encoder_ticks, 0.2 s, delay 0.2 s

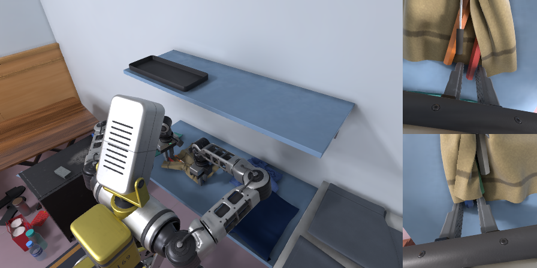R joints 102 15 -99 99 -79 82 -7, 393 3 15, 0 0 -100, 100 -1 0, 24. L joints 82 56 -76 113 89 -99 -41, 404 234 15, -1 0 -100, -99 12 1, 21. Torso joints 188. Base. Camera -152 -477 873, 59 51 -63, 64 -76 -3
3208,2213,919,3173,1145,2985,1969,24,2984,2690,1181,3335,3062,926,1581,21,188,0,0,2048

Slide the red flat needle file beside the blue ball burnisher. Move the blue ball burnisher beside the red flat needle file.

3208,2213,918,3173,1145,2984,1970,14,2984,2690,1181,3335,3062,926,1582,0,188,0,0,2048
